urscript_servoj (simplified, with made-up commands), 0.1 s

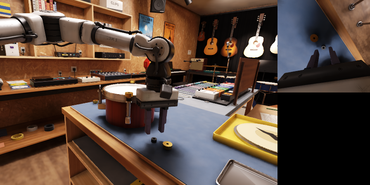R joints -28 106 99 99 -105 -79 -132, 723 -188 56, 0 -1 -100, -89 45 0, 33. Torso joints 586. Base. Camera 394 -431 263, 70 67 -24, 70 -71 5
servoj([-0.4866, 1.8512, 1.7300, 1.7350, -1.8320, -1.3702, -2.3009])
rq_move(177)
set_torso([0.586])
set_base([0.000, 0.000, 0.0000])

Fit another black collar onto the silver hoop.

servoj([-0.4820, 1.8332, 1.7445, 1.7358, -1.8123, -1.3585, -2.3052])
set_base([0.000, 0.000, 0.0002])
